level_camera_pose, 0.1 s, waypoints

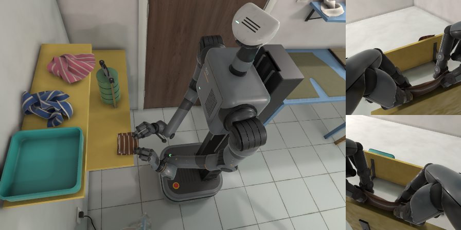R -59 1021 537, -79 0 -62, 0 -100 0, 0, tips 17 34 124, 24 49 125, 6 49 124, -14 43 56. L -45 1021 459, -96 0 27, 0 100 -1, 0, tips 16 -35 124, 24 -50 125, 6 -49 124, -14 -43 56. Base. Camera 1026, 11 82 56, 99 -14 0
R485755384421500438500400500000t500500500i500500500m500500500r500500500 L489755365404500527500600499000t500500500i500500500m500500500r500500500 B500500500

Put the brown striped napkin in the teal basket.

R485756384421499439501400500000t504533485i499483492m500486492r500499502 L488755364404501528501600500000t505466484i499518492m500514492r500502502
